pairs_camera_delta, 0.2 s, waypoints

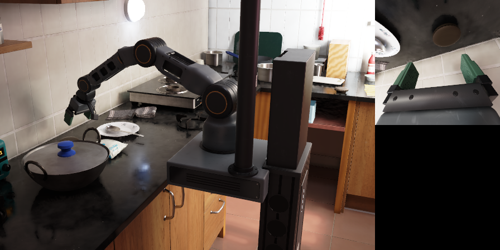R -467 -31 1727, -39 73 56, -60 26 -76, 94. Base. Camera 672, 0 -94 -34

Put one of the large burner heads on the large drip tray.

position x=-10 y=+42 z=-14 rotation rx=-0.1 ry=-2.9 rz=-1.6
